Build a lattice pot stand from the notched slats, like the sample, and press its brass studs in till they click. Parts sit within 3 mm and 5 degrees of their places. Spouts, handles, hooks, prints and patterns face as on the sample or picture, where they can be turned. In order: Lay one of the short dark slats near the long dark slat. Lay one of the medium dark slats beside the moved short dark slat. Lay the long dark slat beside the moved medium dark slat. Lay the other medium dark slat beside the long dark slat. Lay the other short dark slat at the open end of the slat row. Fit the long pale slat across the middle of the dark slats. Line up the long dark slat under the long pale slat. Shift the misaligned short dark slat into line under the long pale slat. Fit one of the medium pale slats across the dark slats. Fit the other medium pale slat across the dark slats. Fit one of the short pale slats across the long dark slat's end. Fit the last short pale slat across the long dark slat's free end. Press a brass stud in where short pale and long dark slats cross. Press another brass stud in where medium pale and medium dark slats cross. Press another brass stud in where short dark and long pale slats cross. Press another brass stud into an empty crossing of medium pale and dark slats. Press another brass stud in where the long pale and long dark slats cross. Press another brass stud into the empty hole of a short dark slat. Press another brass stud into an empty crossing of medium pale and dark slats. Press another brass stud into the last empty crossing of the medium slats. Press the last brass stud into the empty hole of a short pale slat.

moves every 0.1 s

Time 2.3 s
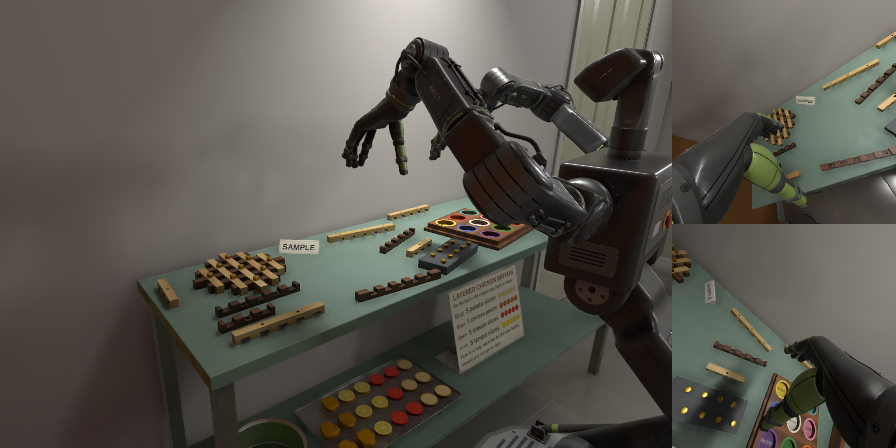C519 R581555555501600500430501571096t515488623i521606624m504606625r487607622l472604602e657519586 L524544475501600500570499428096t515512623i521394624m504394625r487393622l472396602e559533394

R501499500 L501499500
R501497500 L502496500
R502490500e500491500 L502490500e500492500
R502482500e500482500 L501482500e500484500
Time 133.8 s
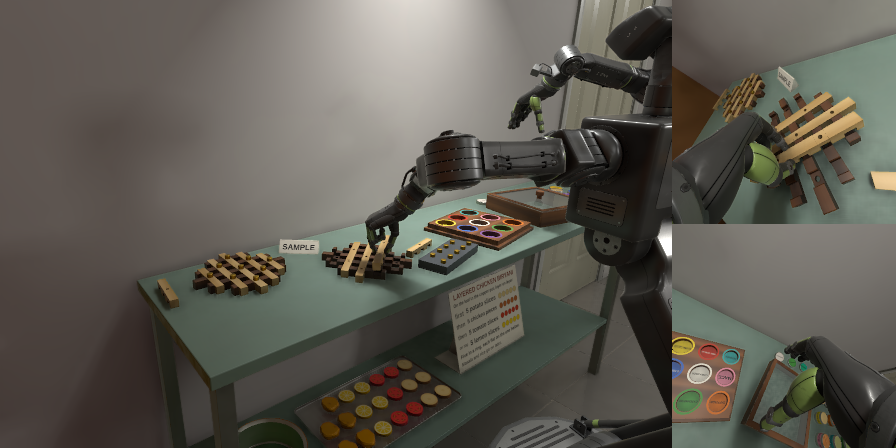C519 R651540605500600500457500590096t515488623i521606624m504606625r487607622l472604602e736509594 L533608521502600505598499478006t515468624i516439625m506455562r490457556l478458551e552535439

hold
hold
L502498501
hold
hold
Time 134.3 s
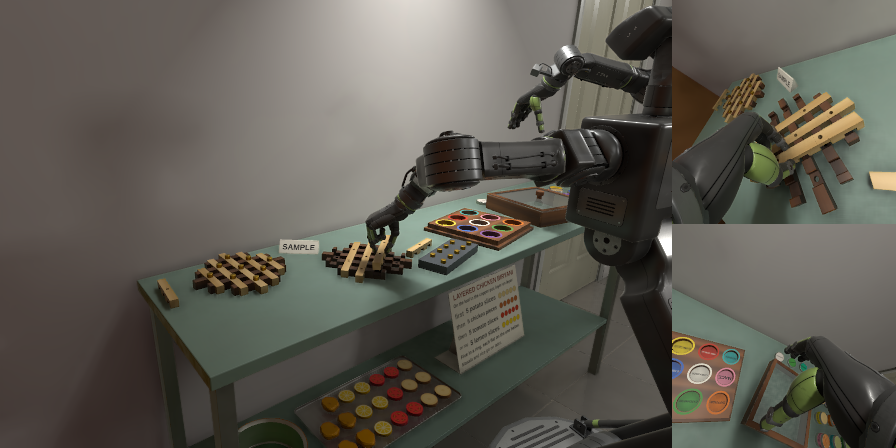C519 R650540605500600500457500590096t515488623i521606624m504606625r487607622l472604602e736509594 L533608521502600505598499478006t515468624i516439625m506455562r490457556l478459551e552535440

hold
L501501498501499500500
L500504497502498500500
L500507498501498500500
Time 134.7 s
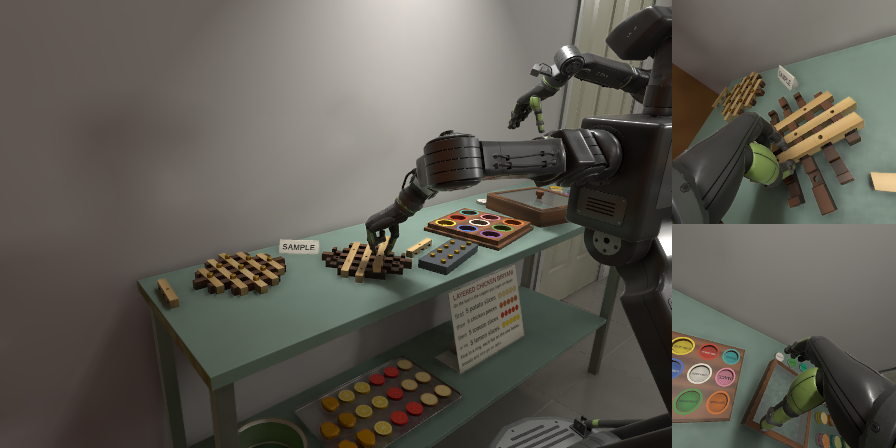C519 R651540605500600500457500590096t515488623i521606624m504606625r487607622l472604602e736509594 L533609521502600506598499479006t515468624i516439625m506455562r490457556l478459551e552535439

L500508499
L501505500
hold
hold
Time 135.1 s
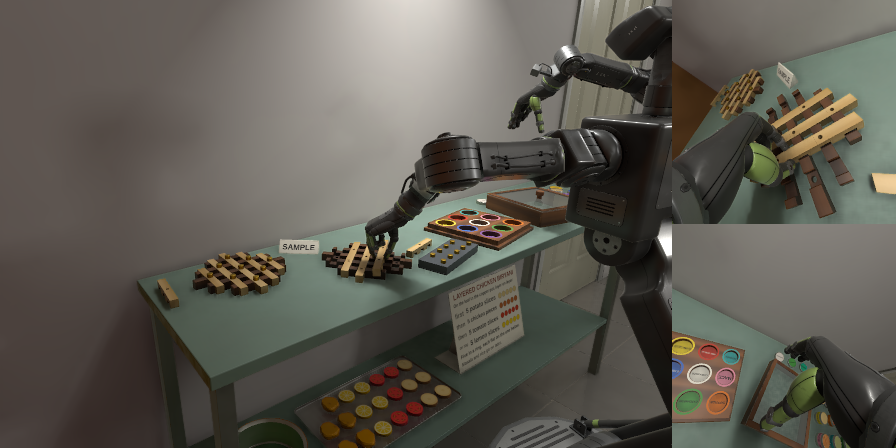C519 R650540605500600500457500590096t515488623i521606624m504606625r487607622l472604602e736509594 L532612521502600506598499480006t515468624i516439625m506455562r490457556l478459551e552536440

hold
L501499500
L501500500499501500500
L501503500
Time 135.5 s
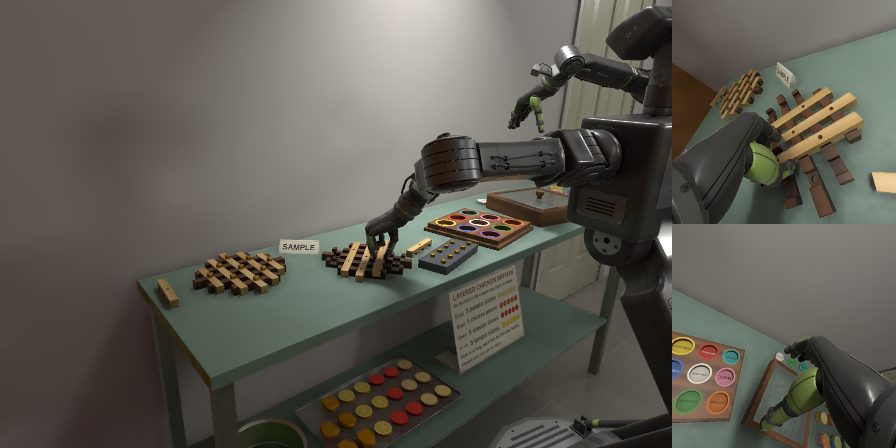C519 R651540605500600500457500590096t515488623i521606624m504606625r487607622l472604602e736509594 L532612521502600505598499479006t515468624i516439625m506455562r490457556l478459551e552536440

L501506500
L501507500
L501505500
hold
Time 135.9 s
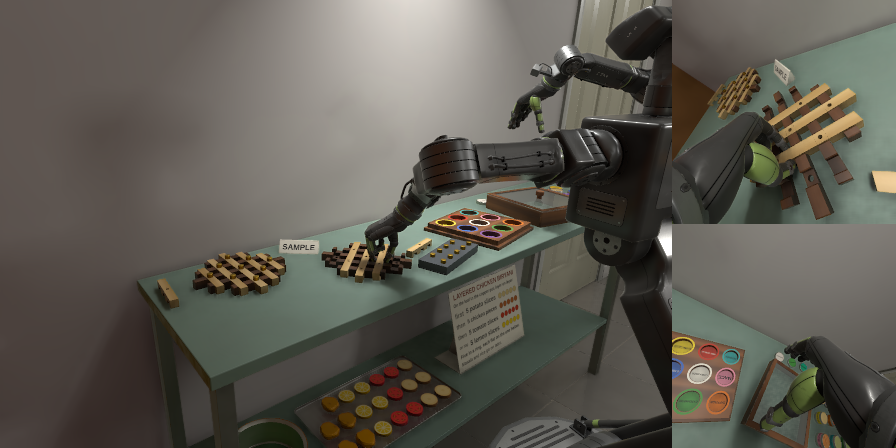C519 R651540605500600500457500590096t515488623i521606624m504606625r487607622l472604602e736509594 L532615521502600505598499479006t515468624i516439625m506455562r490457556l478458551e551537441

hold
Lt501493499i501507498
Lt500498499i500502499
Lt500501500i500499500
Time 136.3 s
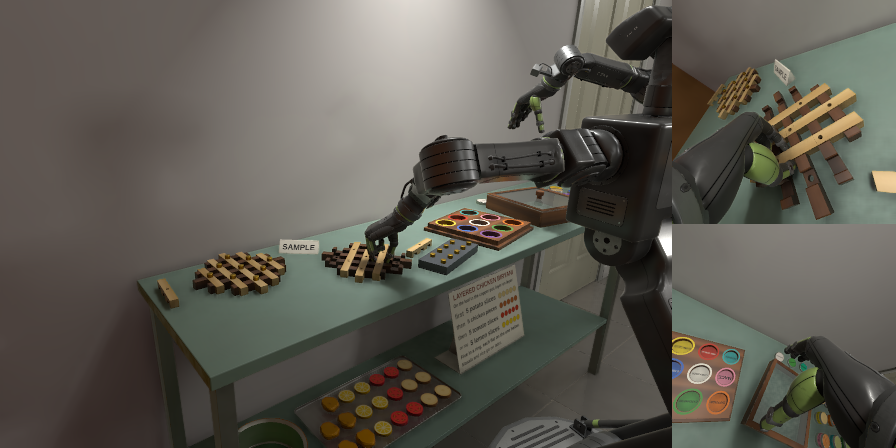C519 R650540605500600500457500590096t515488623i521606624m504606625r487607622l472604602e736509594 L532615521502600505598499479007t515469624i516439625m506455562r490457556l478459551e551537441

Lt500503500i500497500
Li500497500
hold
Li500498500m500501503r500502502l500501501
L501494499t500501500i499498500m500502507r500501504l501503503
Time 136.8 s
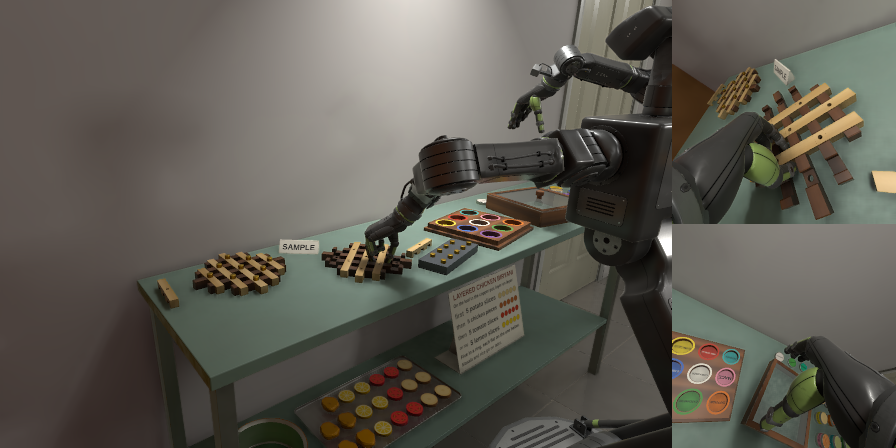C519 R650540605500600500457500590096t515488623i521606624m504606625r487607622l472604602e736509594 L532616521502600505598499479011t515471624i516435625m506455563r490458556l478459551e551537441

L501488499m500501508r500503505l501502505
L501480499t500501500r500501506
L502475500t500501500m500499504l500500502
L502475500m500500502r500499503l500500502
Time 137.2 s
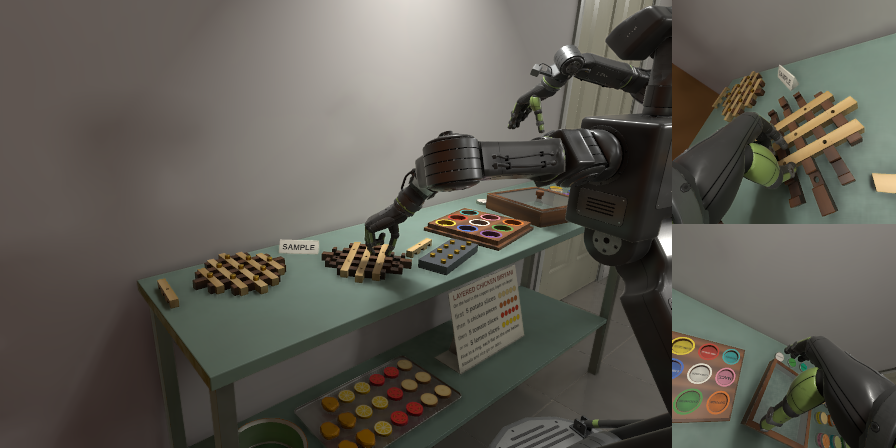C519 R650540605500600500457500590096t515488623i521606624m504606625r487607622l472604602e736509594 L532608521502600505598499479012t515472624i515433625m506456571r490460563l479461556e552535439

L502479500m500500502r500500502
L501484499m500500502r500500502l500500502
L501488499
L501493499r500500501l501500502e501502497
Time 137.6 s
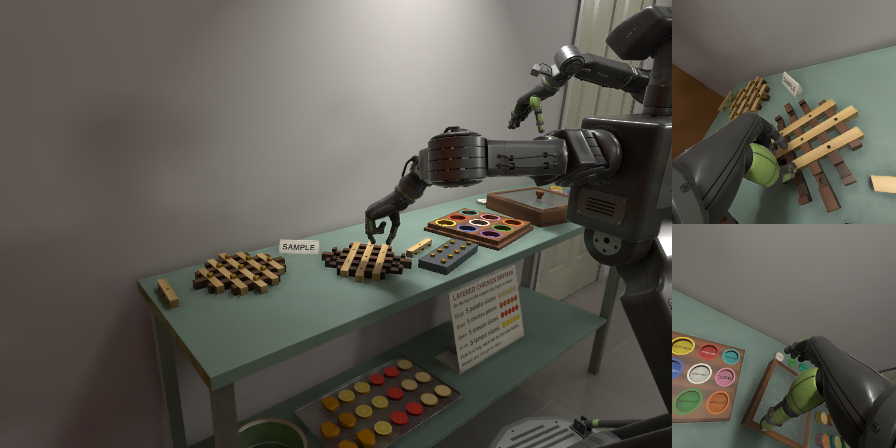C519 R651540605500600500457500590096t515488623i521606624m504606625r487607622l472604602e736509594 L532601521502600505598499479013t515472624i515433625m506456573r490460565l478461558e553533438

Lm500500501
hold
L502499500
hold
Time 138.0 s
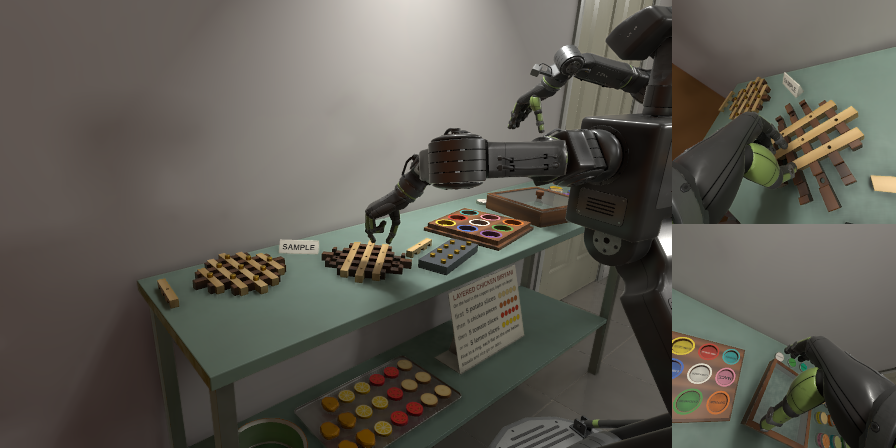C519 R650540605500600500457500590096t515488623i521606624m504606625r487607622l472604602e736509594 L532601521502600505598499479012t515472624i515433625m507457574r490460566l479461560e554534437

B498505497
B496515493
B493526488
B489535484
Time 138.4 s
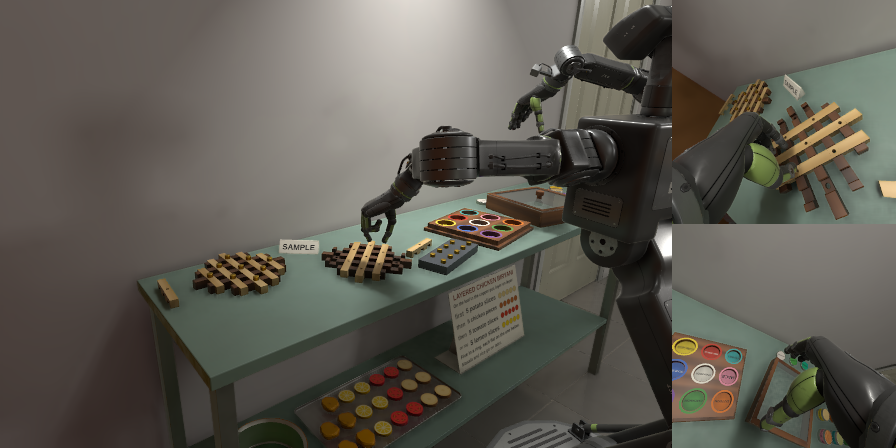C519 R649540602500600500460500591096t515488623i521606624m504606625r487607622l472604602e733509589 L528600520502600505597500477012t515472624i515433625m507457574r490460566l479461560e548534436

B487543480
B485549477
R500499499 B484554475
B484556474
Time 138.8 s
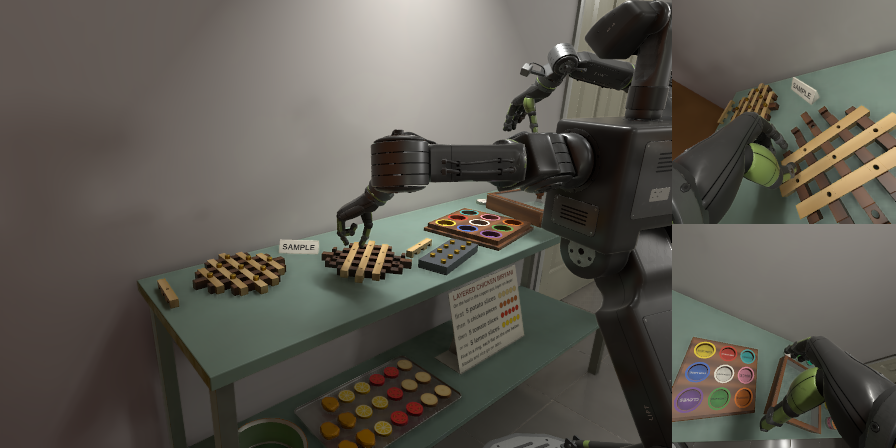C519 R638539587500600500466500594096t515488623i521606624m504606625r487607622l472604602e724509570 L512601515502600505595499470012t515472624i515433625m507457574r490460566l479461560e528534430

L500499500 B484556473
B484555474
B485552476
B487547478
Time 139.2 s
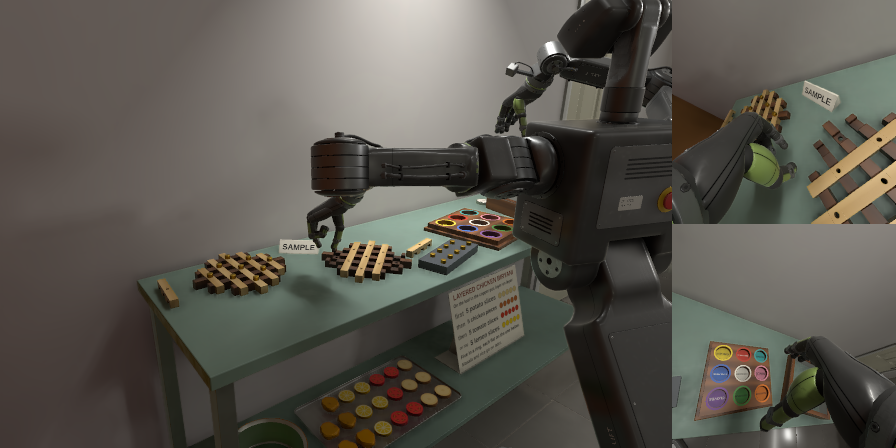C519 R626539574501600500474500596096t515488623i521606624m504606625r487607622l472604602e711509550 L495601511503600505593499463012t515472624i515433625m507457574r490460566l479461560e505534426

B488540481
B490531485
B493521490
B497511495
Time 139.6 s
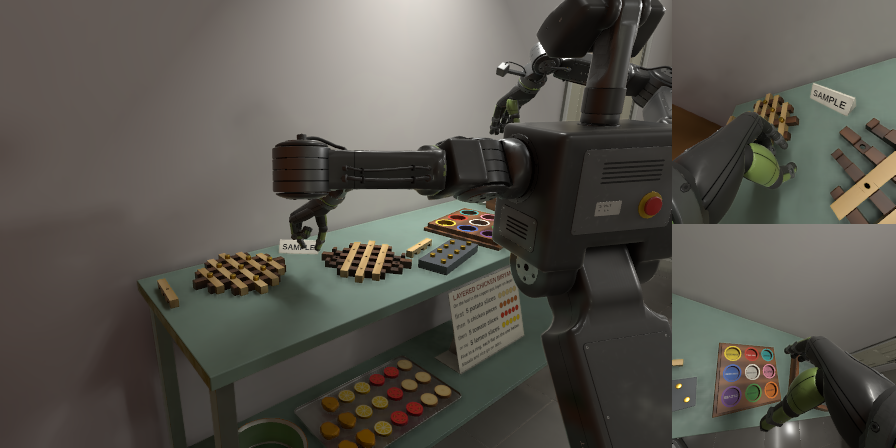C519 R621539567501600500477500597096t515488623i521606624m504606625r487607622l472604602e703509538 L487601510503600505591499459012t515472624i515433625m507457574r490460566l479461560e490534424

hold
hold
hold
hold
